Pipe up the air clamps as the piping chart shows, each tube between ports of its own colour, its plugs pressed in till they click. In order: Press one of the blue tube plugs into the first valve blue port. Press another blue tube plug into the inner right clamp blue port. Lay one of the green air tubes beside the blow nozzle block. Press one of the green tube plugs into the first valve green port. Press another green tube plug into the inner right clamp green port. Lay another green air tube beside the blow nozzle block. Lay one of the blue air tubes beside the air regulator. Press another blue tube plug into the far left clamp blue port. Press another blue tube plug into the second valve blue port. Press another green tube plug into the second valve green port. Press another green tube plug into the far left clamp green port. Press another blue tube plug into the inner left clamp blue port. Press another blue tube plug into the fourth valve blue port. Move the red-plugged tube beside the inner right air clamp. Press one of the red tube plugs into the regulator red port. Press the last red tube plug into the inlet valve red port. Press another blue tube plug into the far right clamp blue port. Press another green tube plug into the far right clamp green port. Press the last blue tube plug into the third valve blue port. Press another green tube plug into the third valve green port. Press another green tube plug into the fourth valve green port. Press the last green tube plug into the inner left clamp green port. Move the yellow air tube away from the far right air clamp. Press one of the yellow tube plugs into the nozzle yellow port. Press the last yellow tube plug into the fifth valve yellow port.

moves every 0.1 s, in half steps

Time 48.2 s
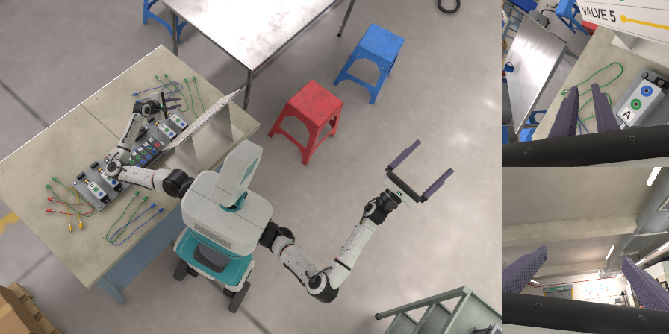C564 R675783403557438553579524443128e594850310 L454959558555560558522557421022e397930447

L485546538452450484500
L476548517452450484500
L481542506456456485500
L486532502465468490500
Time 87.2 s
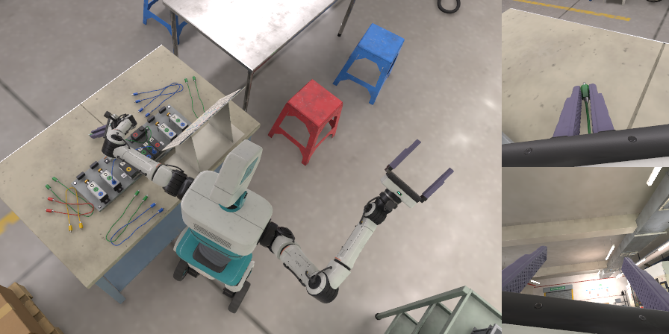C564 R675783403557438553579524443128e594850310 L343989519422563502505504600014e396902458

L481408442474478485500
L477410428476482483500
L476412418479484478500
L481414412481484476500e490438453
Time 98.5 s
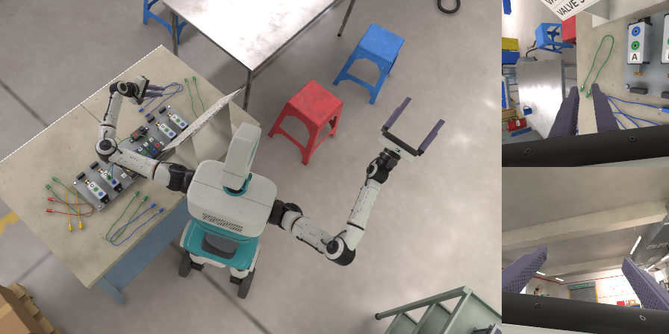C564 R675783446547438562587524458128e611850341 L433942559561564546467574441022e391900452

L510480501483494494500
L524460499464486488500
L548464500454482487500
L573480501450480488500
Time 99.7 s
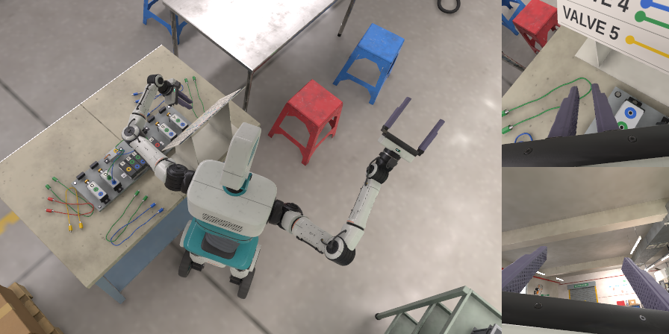C564 R675783446547438562587523458128e611850341 L468971559558581506503505400022e411919480

L514568498482492504500
L508548501
L502526500
hold
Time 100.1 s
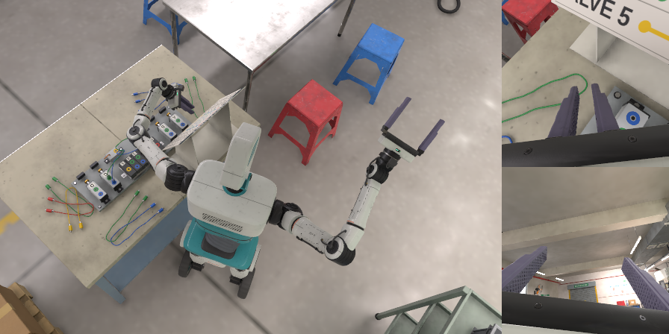C564 R675783446547438562587523458128e611850341 L470980558557582503506500400022e415922483

hold
hold
L516524502
L531548502
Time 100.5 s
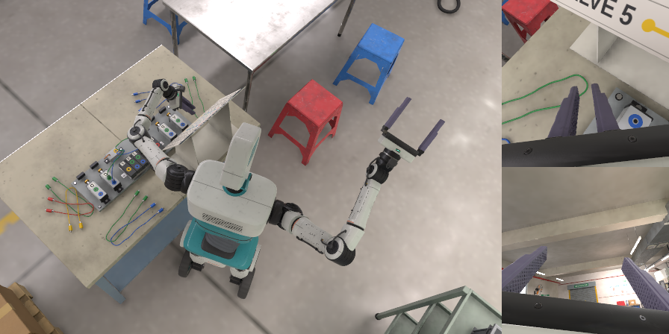C564 R675783446547438562587524458128e612850341 L472983559557582503505500400022e416923483

L536556502
L532550502
L526546501
L522538501
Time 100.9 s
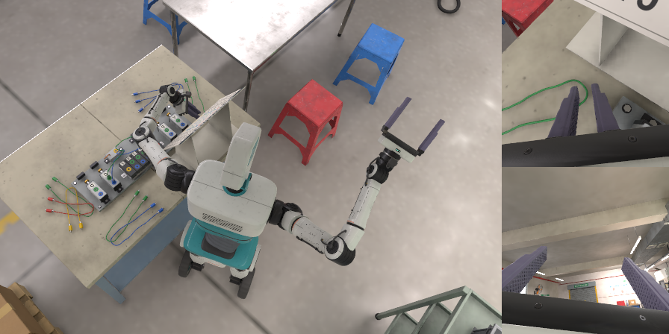C564 R675783446547438562587524458128e611850341 L479994559557582503505500400022e421928485

L514528500
L506522499
L502514500500500500500
L500508500
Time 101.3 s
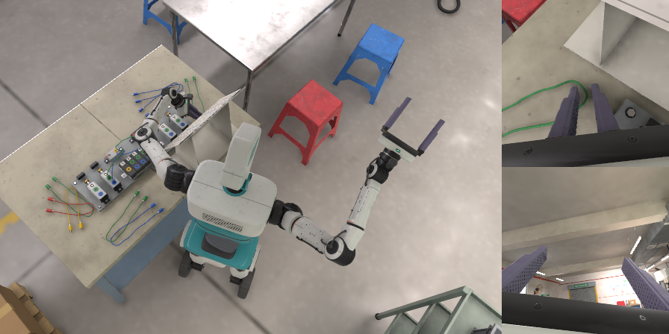C564 R675783446547438562587524458128e611850341 L480998559558582503506500400022e423931485

hold
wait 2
L500506500500500502496
hold
hold
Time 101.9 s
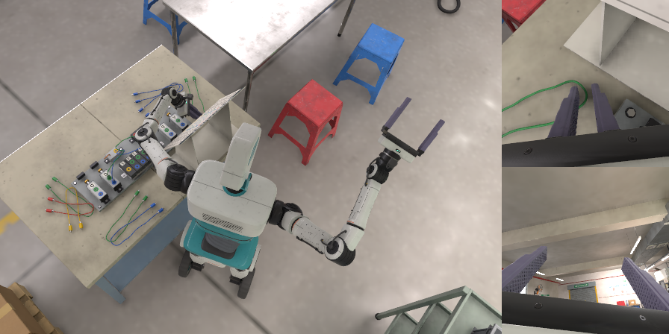C564 R675783446547438562587524458128e611850341 L480998559557582503505500400022e423931485

hold
L500506502500500500496
hold
L500506502500500500496
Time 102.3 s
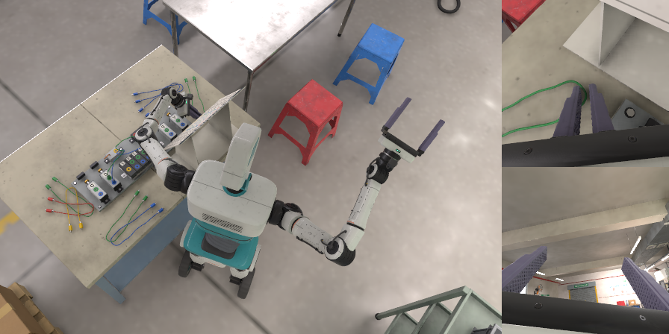C564 R675783446547438562587524458128e612850341 L480998559557582503505500400010e423931485

hold
L500506502500500500497
hold
L500506500500500500497
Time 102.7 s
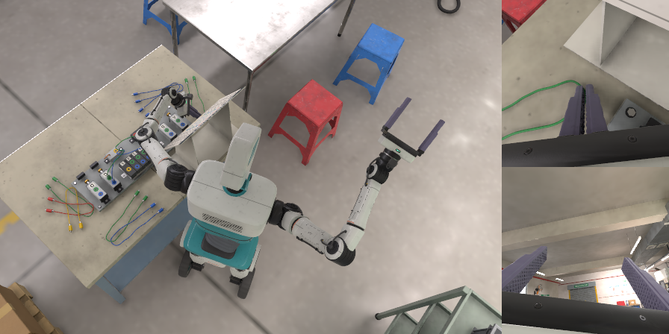C564 R675783446547438562587524458128e611850341 L480998559558582503505500400002e423931485

hold
hold
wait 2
L500506500500500502506
L499476504502498500500
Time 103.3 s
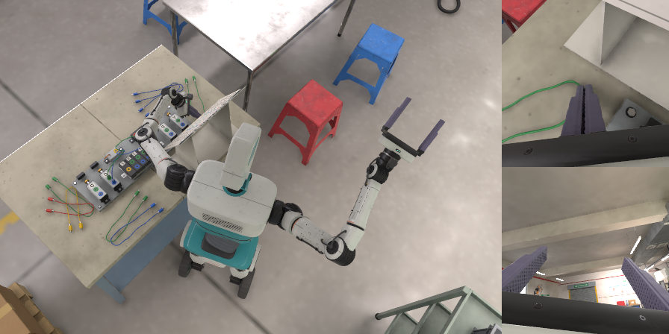C564 R675783446547438562587524458128e611850341 L480998559557582503505500400002e423931485

L495424509505494495500e464468488
L492382513509492491500
L488372514509490489500
L490372515511490489500
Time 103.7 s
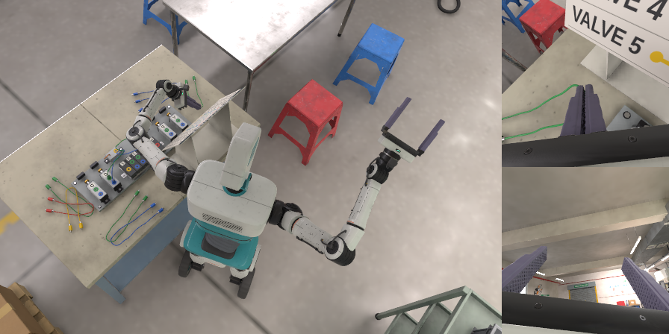C564 R675783446547438562587524458128e611850341 L478973562562578513513506401002e415923482

L490372517513490488500
L488372518515488488500
L486374518517486490500
L486376518517484490500e471462479
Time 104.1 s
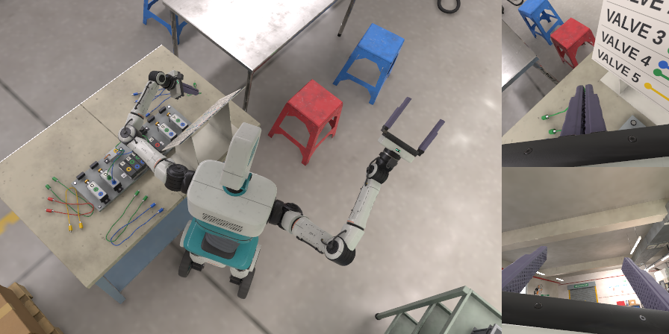C564 R675783446547438562587524458128e611850341 L475945566565570528523517404002e408916478

L486376520519482490500
L483378522521480491500
L479382523524478495500
L466386520524476497500
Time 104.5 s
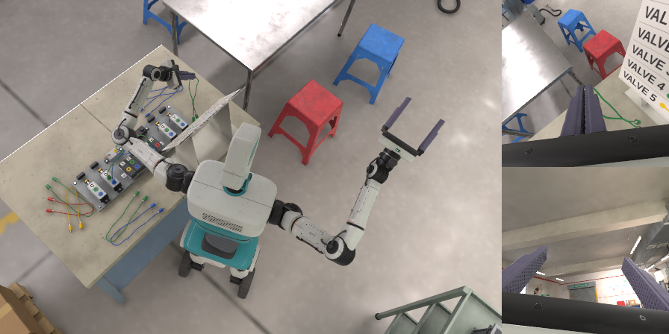C564 R675783446547438562587524458128e611850341 L471919571562561549539530413002e403909474

L449390514524476497500
L426404507522480497500
L403430498516486500500
L417458494510492501500
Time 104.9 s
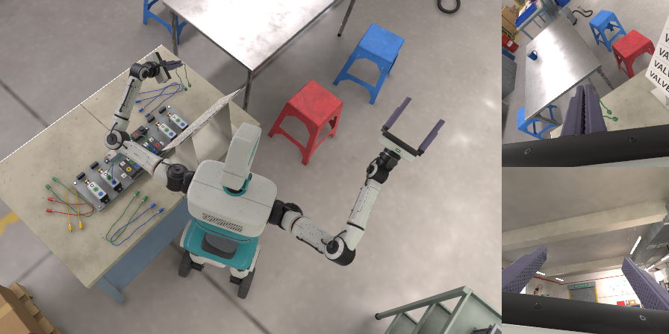C564 R675783446547438562587523458128e611850341 L453900571555552565550541424002e398904467

L457482497
hold
hold
hold
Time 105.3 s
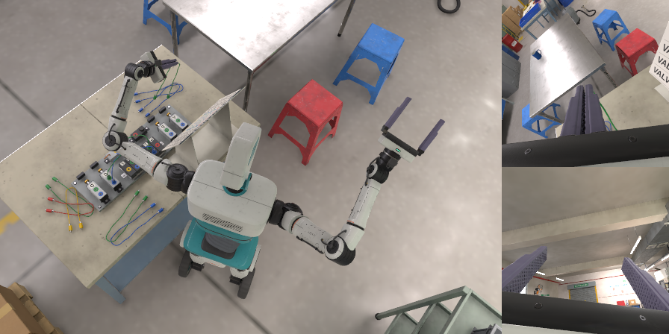C564 R675783446547438562587524458128e611850341 L451899571555552566551542425002e396903465

hold
hold
hold
hold
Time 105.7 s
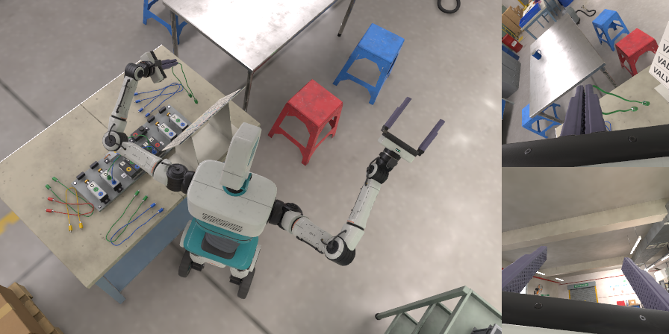C564 R675783446547438562587524458128e611850341 L451899571555552566551542425002e396903465

hold
hold
hold
hold
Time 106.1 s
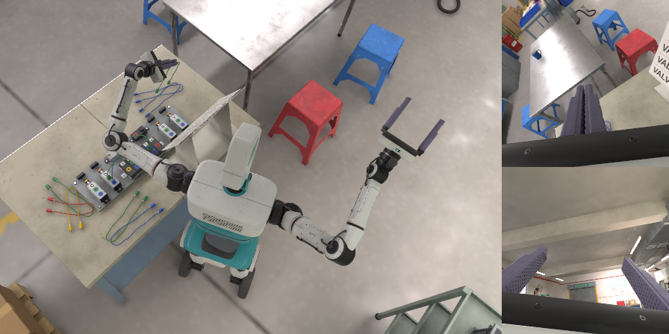C564 R675783446547438562587524458128e611850341 L451899571555552566551542425002e396903465

hold
hold
hold
hold
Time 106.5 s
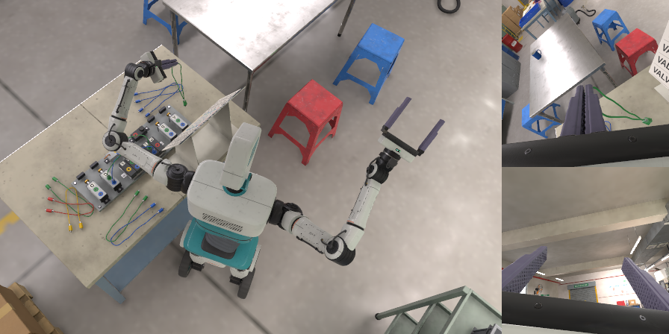C564 R675783446547438562587524458128e611850341 L451899571555552566551542425002e396903465

L446498488
L394496477
L373496467500496500500
L377500463498490502500
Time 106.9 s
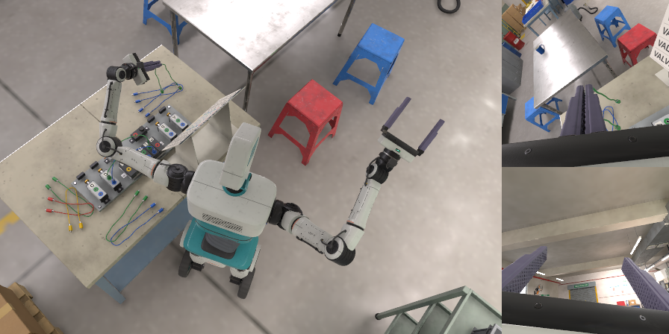C564 R675782446547438562588523458128e612850341 L429899566553552567552542426002e392900456

L380498458498486502500
L382500456498482500500
L382500454498480500500e484478435
L382500454498480500500
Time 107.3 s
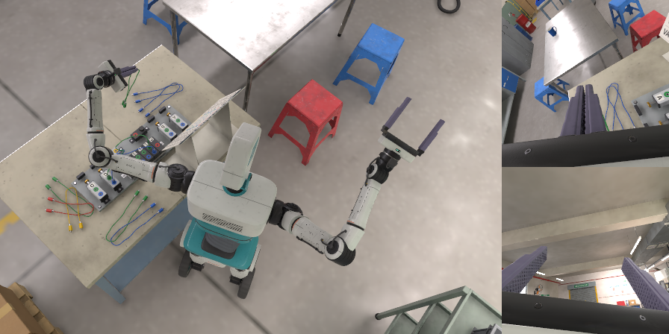C564 R675782446547438562587523458128e612850341 L403898556544552573562542433002e388894441

L383500452498478500500
L383502450498476500500
L383500448498474502500
L385500448498472502500
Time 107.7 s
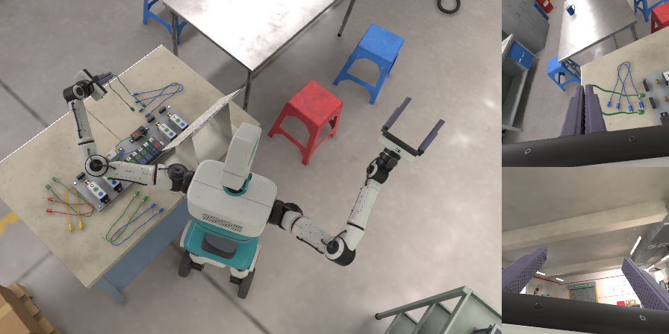C564 R675783446547438562587523458128e612850341 L377899545529554579573541445002e386891429

L385502448498472500500
L385502446498472500500
L386502443498472500500
L386502443498470500500
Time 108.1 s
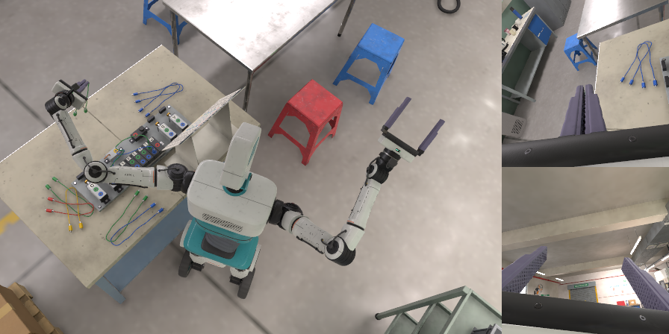C564 R675783446547438562587523458128e612850341 L352899533512554583583541461002e387890421

L388504443498470500500
L388506441498468500500
L390508441498468500500
L390508439498468500500
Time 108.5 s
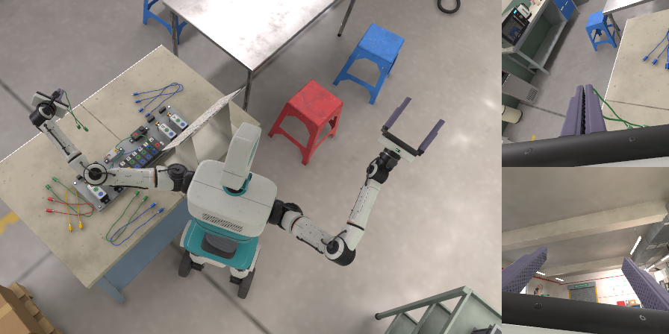C564 R675783446547438562587523458128e612850341 L328900519493555583590540481002e387889418

L391508437500466500500
L393512435500464500500
L397516432498464500500
L399520432498464500500
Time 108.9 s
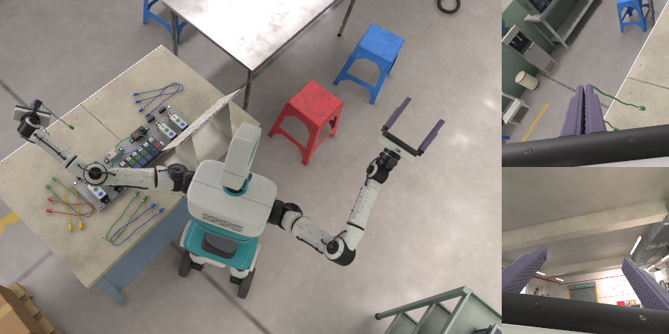C564 R675783446547438562587523458128e612850341 L305903505472556578592539505002e387888418

L401526434498462500500
L407536433498462498500
L424558439497464494500e500508502
L444572451497468492500
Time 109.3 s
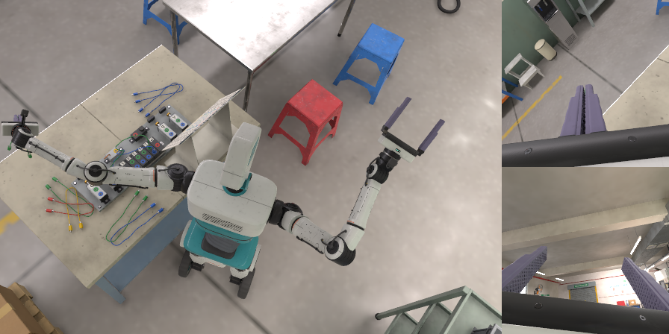C564 R675783446547438562587523458128e612850341 L286914491454558567588537529002e387889420

L468550472498480496500
hold
hold
L502498500
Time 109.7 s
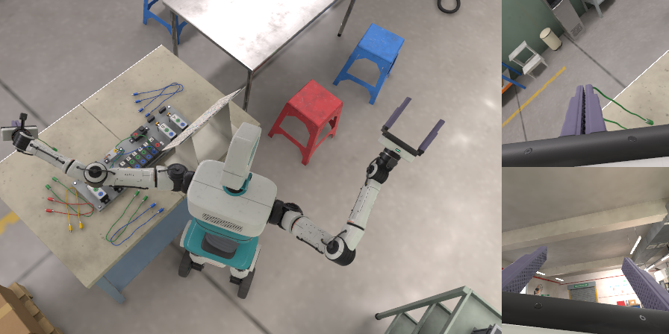C564 R675783446547438562587524458128e612850341 L284918489451559564587536534002e387891419

hold
hold
hold
hold
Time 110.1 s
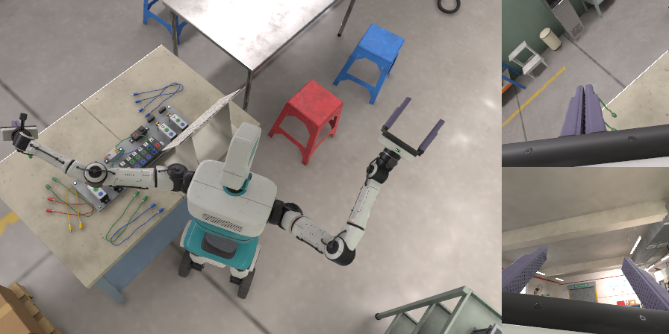C564 R675783446547438562587524458128e612850341 L284918488451559564587536534002e387891419

hold
L502522498500498496500
L501540496499494494500
L504536498
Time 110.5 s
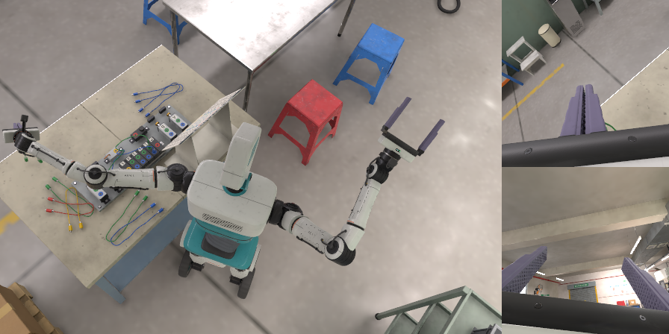C564 R675783446547438562587523458128e612850341 L284923488451560563587534536002e386893418

L506524497500498496500
L508518499
L508516503
L506518501498500498500
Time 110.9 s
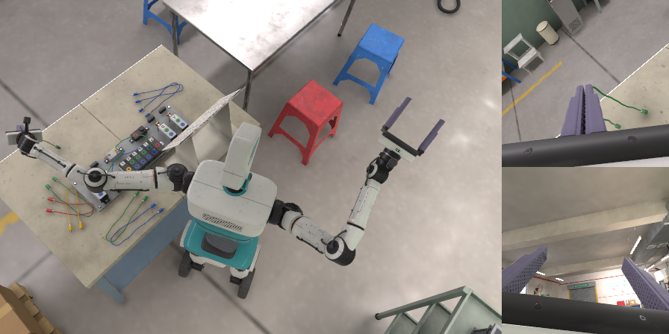C564 R675783446547438562587524458128e612850341 L286928488451561562587533536002e387894415

L506518499498500496500
L506518501500500496500
L508520503500500496500
L514528502500500496500
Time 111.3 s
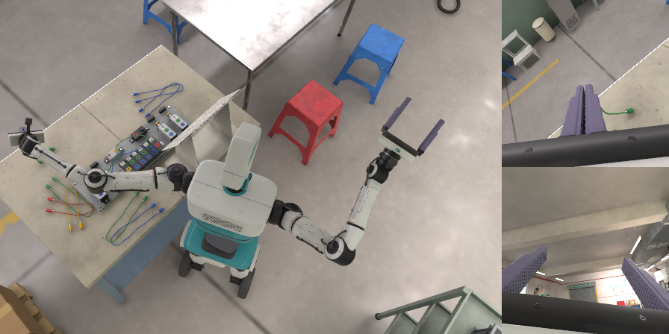C564 R675783446547438562587524458128e612850341 L288932489453563562588531536002e387896415

L521536504497502494500
L527544507497502490500
L535552510497504488500
L556566513496510484500
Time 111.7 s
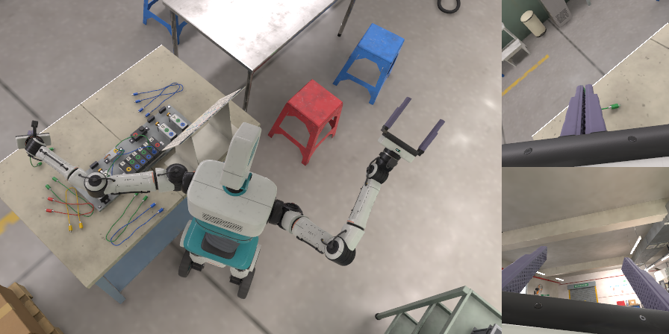C564 R675783446547438562587524458128e612850341 L294943490459567561591525533002e387898412

L579580519494516481500
L591584523489520479500
L595580523487522479500e501508494
L597578522487522479500e498506502
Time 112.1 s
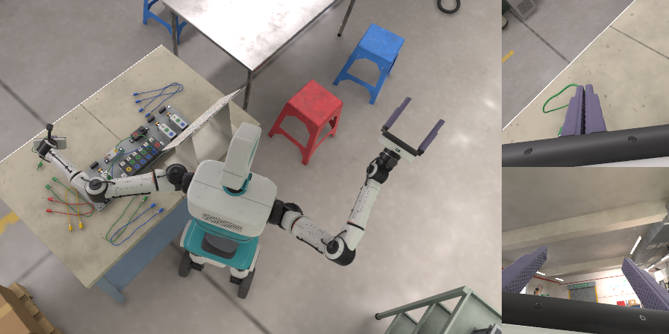C564 R675783446547438562587524458128e612850341 L314961495479577561598513518002e388901408

L595578523488524481500
L596578525488524485500
L596580525487524490500
L595580523487522492500
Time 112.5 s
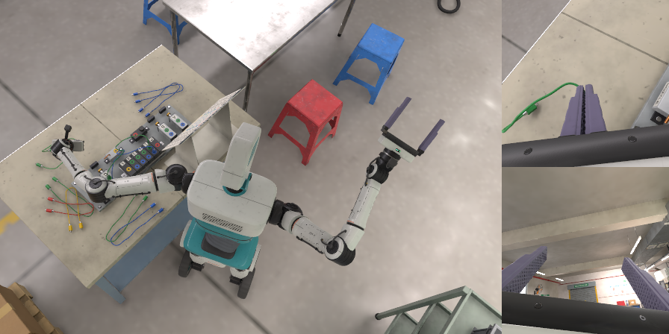C564 R675783446547438562587524458128e611850341 L335978500497583555600504499002e387904409

L595578523489518493500
L587570520493512495500
L577560519496508497500
L564550516496506499500
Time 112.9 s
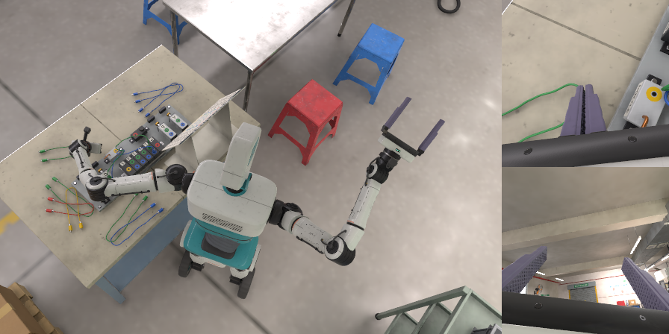C564 R675783446547438562587524458128e611850341 L354993505504586551600501491002e387905411

L550538512
L527520505
L508506501
hold
hold
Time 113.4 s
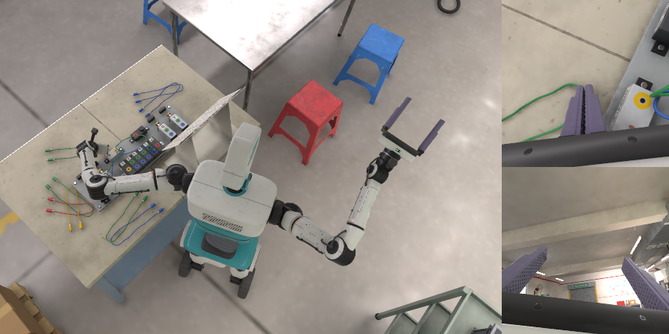C564 R675783446547438562587524458128e611850341 L359997506505587550600501490002e387905413

hold
hold
L500500500500500498520
hold
hold
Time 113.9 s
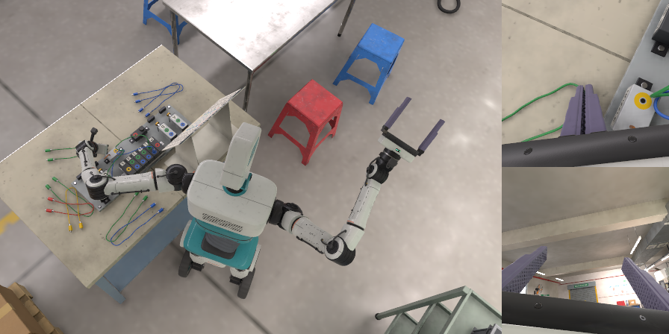C564 R675783446547438562587524458128e611850341 L359997506505587550600500490002e387905413

hold
hold
hold
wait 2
L500486496500504502500
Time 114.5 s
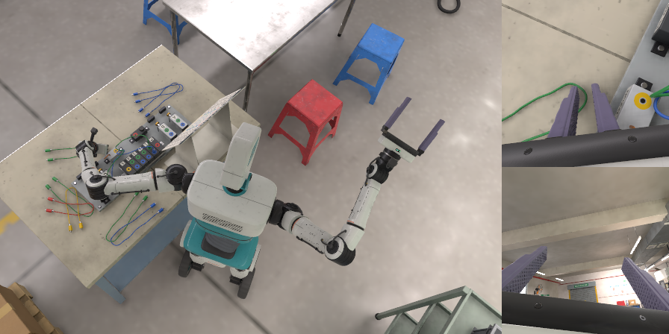C564 R675783446547438562587524458128e612850341 L359997506505587550600500490022e387905413

L499460490499508506500
L499448490498526520500
L500456496499554538500
L501462510498572549500
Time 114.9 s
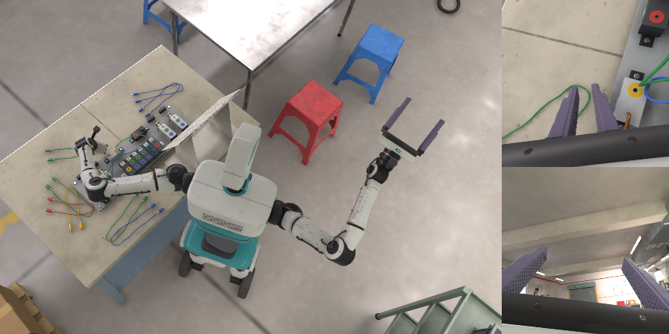C564 R675783446547438562587524458128e611850341 L359988505502587548594515468022e387901409

L505460524496576551500
L508454535496574551500
L509450543494574549500e496494521
L510446551494572549500
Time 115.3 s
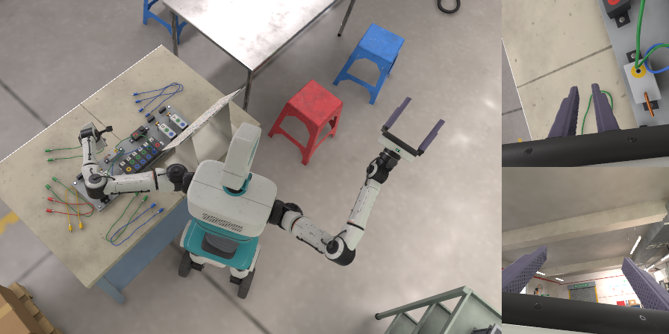C564 R675783446547438562587524458128e611850341 L360978511495589546550542424022e387898412

L513444557496570547500
L515444561494570547500
L520446562494570547500
L524452564494570547500
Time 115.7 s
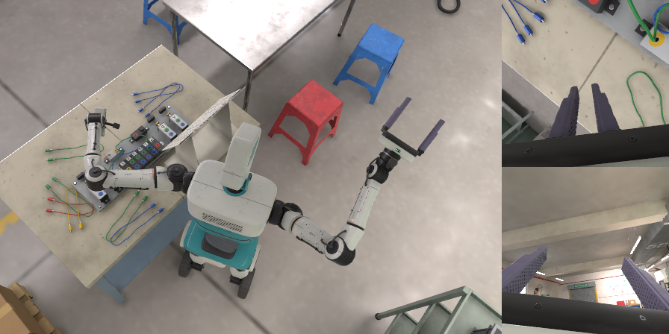C564 R675783446547438562587524458128e611850341 L363966524488588547488545412022e386896420

L528460565494570549500
L532466567492568549500
L539472568492568549500
L543480567492568551500
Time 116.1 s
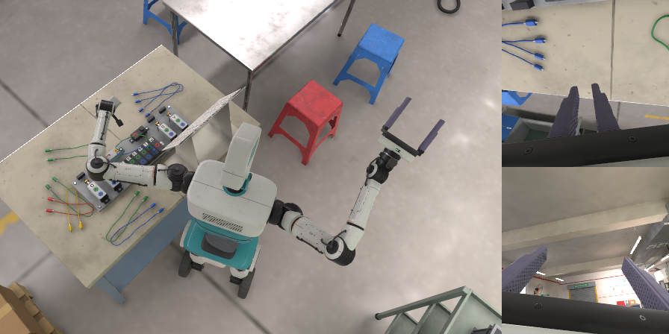C564 R675783446547438562587524458128e611850341 L371958539481585550431525432022e386896430

L546486567492568551500
L552490566492566551500
L556496566492564551500
L558502563492564551500
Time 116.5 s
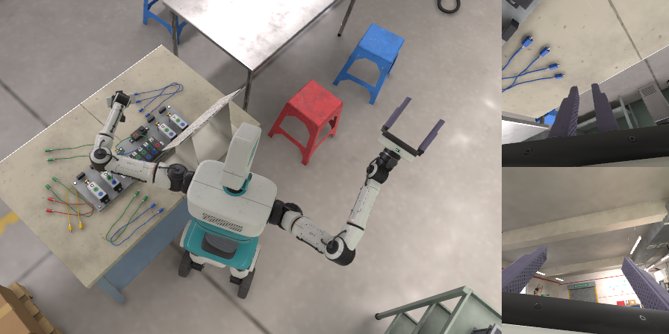C564 R675783446547438562587524458128e611850341 L382956553475579555404488475022e387898442

L562504561492564551500
L567508556494564551500
L571510554494564551500
L573514552494562551500
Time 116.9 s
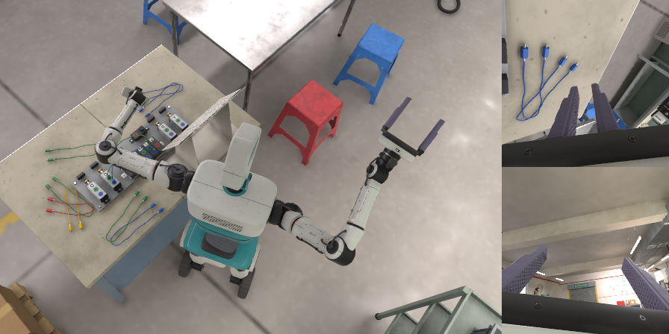C564 R675783446547438562587524458128e611850341 L396957566475573564416451522022e390901452

L577516549496560551500
L580520543496560553500
L584522540496560553500
L585524538498560551500e521514542
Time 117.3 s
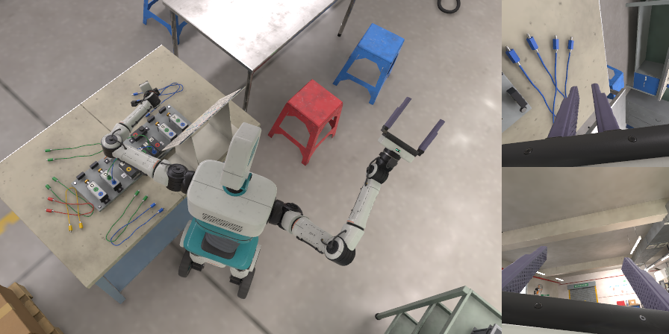C564 R675783446547438562587524458128e611850341 L414962576478566572459427554022e395906461

L585526536498558551500
L585524534498558551500
L580530528498560553500
L572528527501562556500
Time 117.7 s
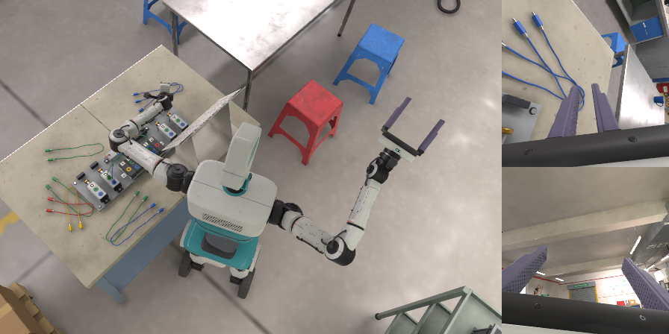C564 R675783446547438562587524458128e611850341 L432968584488560579517423561022e400909470

L566524526501562558500
L559522523501562560500
L549522518503564560500
L536522514504566562500
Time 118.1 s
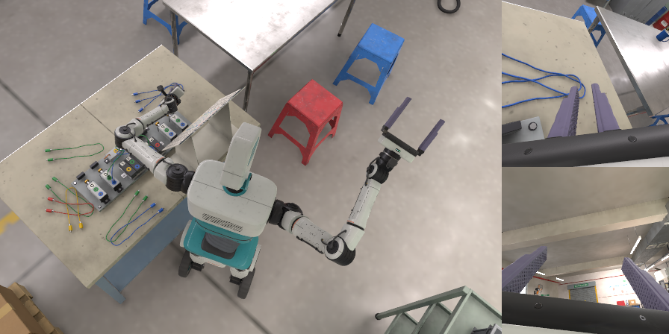C564 R675783446547438562587524458128e611850341 L445973589501556583573443538022e404911474

L524518511504566564500e507488511
L515518510506564566500e507484511
L507522507506562566500
L503530508504548552500
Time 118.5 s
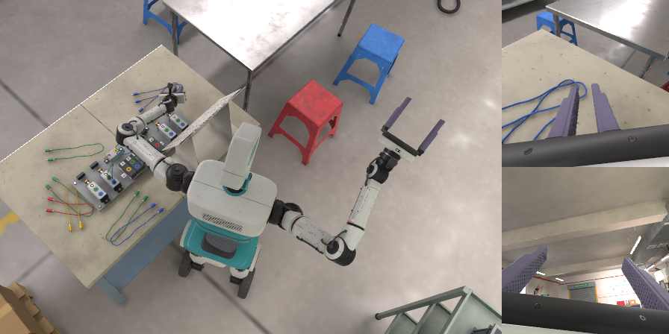C564 R675783446547438562587524458128e612850340 L449978591513557581599488493022e406909477

L501536510503526526500
L503534508501510510500
hold
L500502500
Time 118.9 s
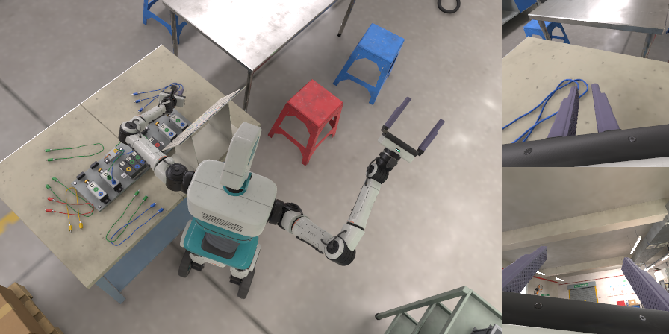C564 R675783446547438562587524458128e612850340 L450984593515557580598501481022e408910479

hold
hold
L507518521
L511536543
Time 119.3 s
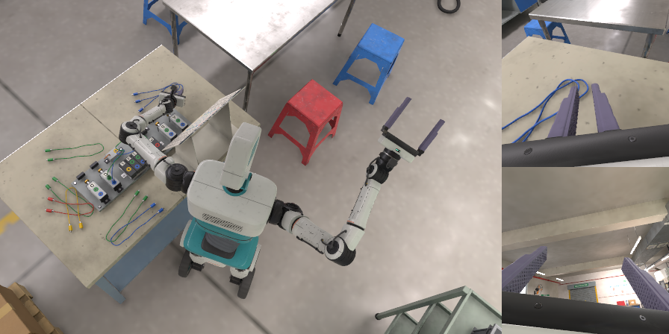C564 R675783446547438562587524458128e612850340 L450985594515557581598500481022e410911481

L514542549
L512538545
L511530539
L508528531
